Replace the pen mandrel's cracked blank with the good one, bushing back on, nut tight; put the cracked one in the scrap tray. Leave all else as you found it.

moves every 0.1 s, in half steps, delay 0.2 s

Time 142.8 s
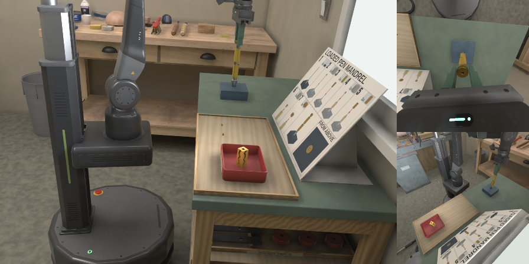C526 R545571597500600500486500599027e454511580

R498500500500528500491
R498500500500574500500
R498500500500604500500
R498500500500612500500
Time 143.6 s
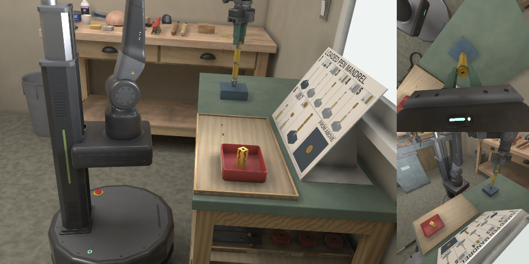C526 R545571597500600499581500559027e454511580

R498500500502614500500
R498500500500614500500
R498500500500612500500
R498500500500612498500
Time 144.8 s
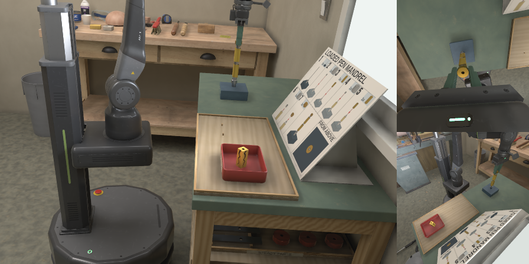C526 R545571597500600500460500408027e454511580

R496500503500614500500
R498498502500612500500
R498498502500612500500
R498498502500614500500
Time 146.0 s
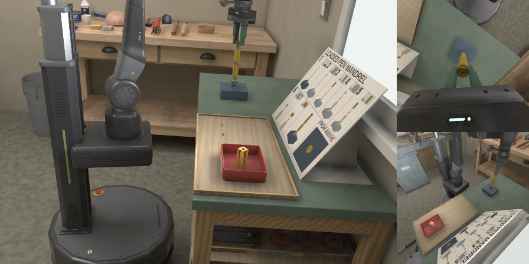C526 R545571597500600500445500584027e454511580

R498498500500500500500
hold
hold
hold
R498498500500500500500
hold
hold
hold
R498498500500500500510
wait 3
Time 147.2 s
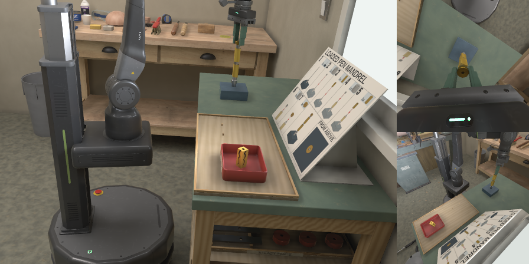C526 R545571597500600500446500584027e454511580

R498500498500498500500
R500500500500468500500
R500500500500426500500
R498500500500402500500
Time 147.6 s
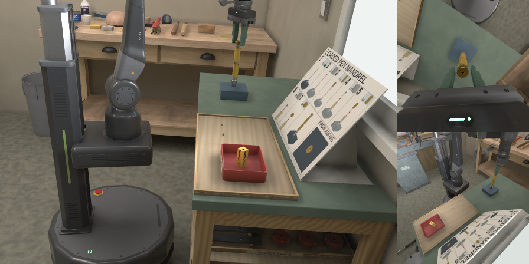C526 R545571597500600500433500574037e454511580

R498498500500394500500
R498498500500394500500
R498500500500394500500
R498500498500394500500
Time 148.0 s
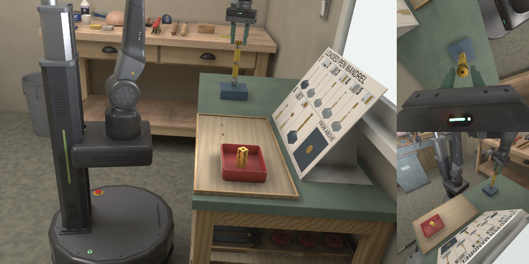C526 R545571597500600500401500516037e454511580

R500498498500394500500
R500498498500394500500
R498500500500394500500
R498500500500394502500
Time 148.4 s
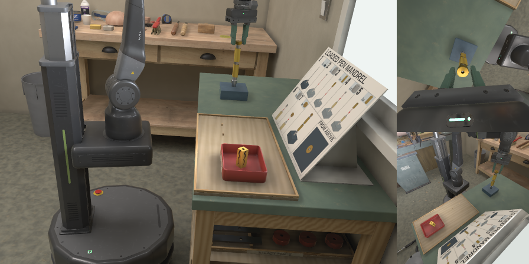C526 R545571597501600500418500442037e454511580

R498498500500394502500
R500498500500394500500
R498498498500394500500
R498500498500394500500
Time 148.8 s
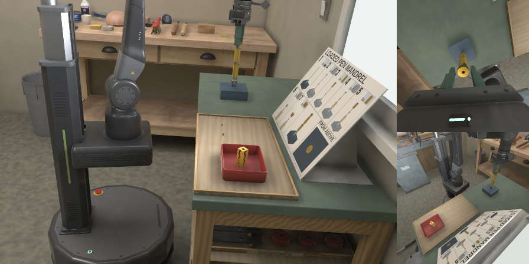C526 R545571597500600500492500400037e454511580

R500500500500394500500
R500500500500394500500
R498500500500394500500
R498498498500394500500
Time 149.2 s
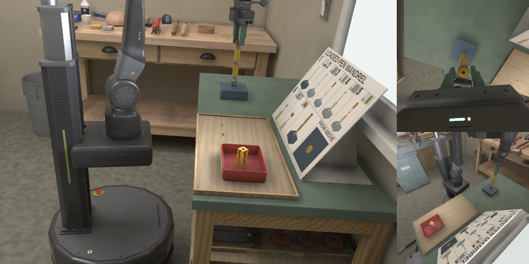C526 R545571597500600500557500418037e454511580

R498498498500394500500
R500498498500394500500
R498500500500394500500
R498500500500396500500
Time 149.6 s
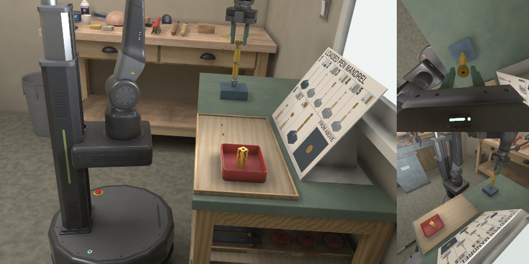C526 R545571597500600500598500482037e454511580

R498500500500396498500
R500498498500394498500
R498498498500394500500
R500498500500394500500
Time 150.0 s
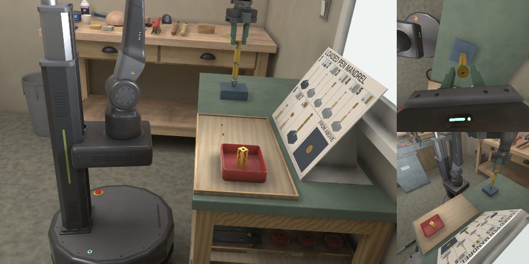C526 R545571597500600500583500556037e454511580

R500500500500394500500
R498500500500394500500
R498500498500396500500
R498498498500424500500
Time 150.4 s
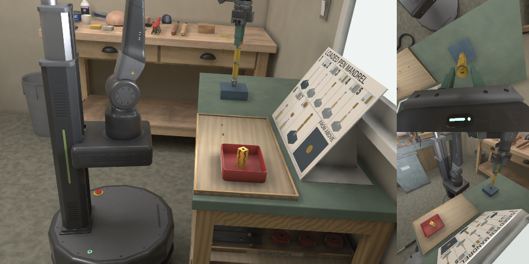C526 R545571597500600500520500598037e454511580

R500498498500466500500
hold
R498500500500500500463
hold
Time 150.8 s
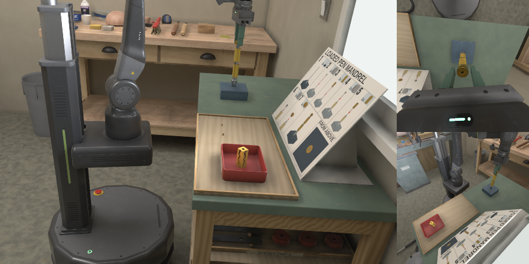C526 R545571597500600500485500599037e454511580

hold
hold
R498498502500502500500
R498498500500532500500
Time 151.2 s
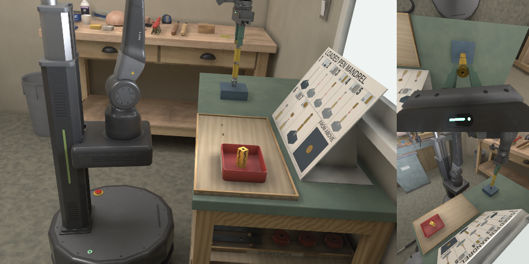C526 R545571597500600500485500599027e454511580

R498498500500574500500
R498498500500602500500
R498498500500608500500
R498498500500608500500
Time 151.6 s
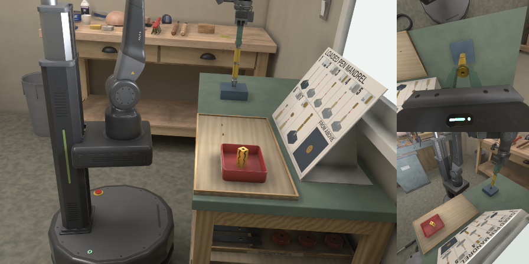C526 R545571597500600500540500592027e454511580

R498498500500610500500
R498498500500610498500
R498498500500608498500
R498498500500608500500
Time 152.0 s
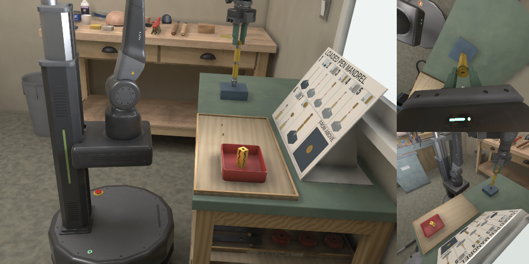C526 R545571597500600500594500535027e454511580

R498498500500610500500
R498498500500610500500
R498498500500608500500
R498498500500608498500
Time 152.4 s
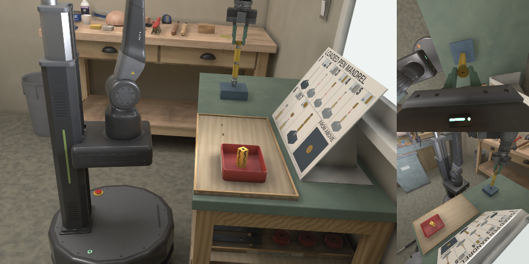C526 R545571597500600500590500457027e454511580

R498498500500608498500
R498498500500610500500
R496498501500608500500
R496498501500576500500
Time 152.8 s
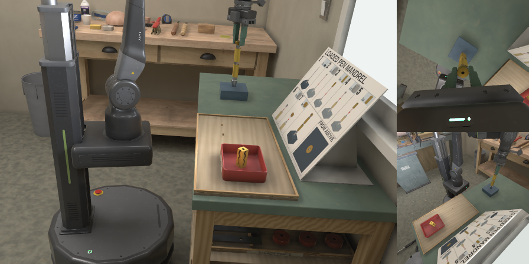C526 R545571597500600500542500409027e454511580

R496498501500534500500
hold
hold
R496498501500526500500
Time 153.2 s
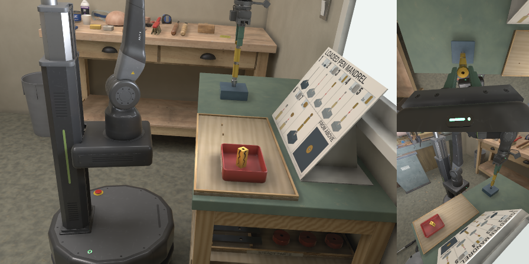C526 R545571597500600500508500400027e454511580

R496498501500552500500
R496498501500564500500
R496498501500566500500
R496498501500566500500
